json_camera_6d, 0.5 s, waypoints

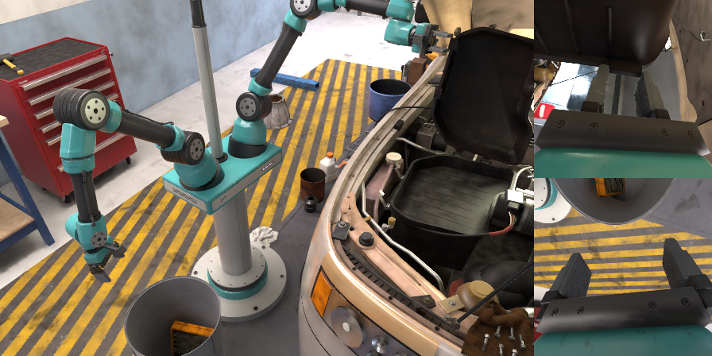R -526 300 1338, 25 78 58, -15 62 -77, 94. L 591 -448 1312, 62 42 -66, 7 -87 -49, 36. Camera 1802, -4 -80 -60
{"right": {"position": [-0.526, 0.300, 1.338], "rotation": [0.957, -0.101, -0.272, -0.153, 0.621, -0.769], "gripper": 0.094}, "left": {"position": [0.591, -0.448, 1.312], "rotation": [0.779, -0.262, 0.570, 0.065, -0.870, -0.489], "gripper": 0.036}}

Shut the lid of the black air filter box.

{"right": {"position": [-0.554, 0.269, 1.319], "rotation": [0.980, -0.022, -0.198, -0.144, 0.607, -0.782], "gripper": 0.094}, "left": {"position": [0.592, -0.448, 1.312], "rotation": [0.778, -0.263, 0.571, 0.067, -0.869, -0.491], "gripper": 0.000}}
